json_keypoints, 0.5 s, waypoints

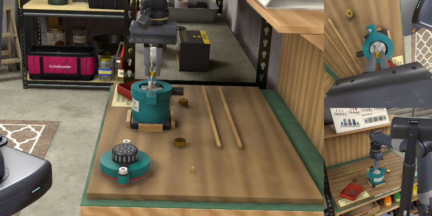R 354 330 154, 0 -1 -100, -83 -55 1, 15. Camera 1040 -716 525, -50 79 -35, 84 54 3
{"arm": {"points": [354.5, 330.8, 273.9, 368.6, 339.6, 153.7, 339.5, 320.5, 154.0]}}

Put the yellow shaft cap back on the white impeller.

{"arm": {"points": [353.8, 329.9, 265.2, 364.6, 336.7, 145.2, 342.3, 322.0, 145.3]}}
